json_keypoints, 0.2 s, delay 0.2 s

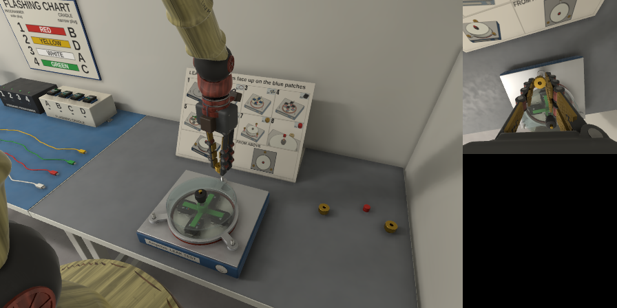R 530 124 904, 0 0 -100, 3 -100 0, 25. Base. Camera 66 -241 1393, 65 45 -61, 56 -83 -3
{"arm": {"points": [530.4, 123.9, 1024.5, 529.4, 146.8, 904.5, 530.7, 101.6, 904.4]}, "base": [0.0, 0.0, 0.000]}

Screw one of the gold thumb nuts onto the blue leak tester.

{"arm": {"points": [531.6, 120.0, 1002.1, 531.0, 130.3, 882.2, 531.5, 110.2, 882.1]}}
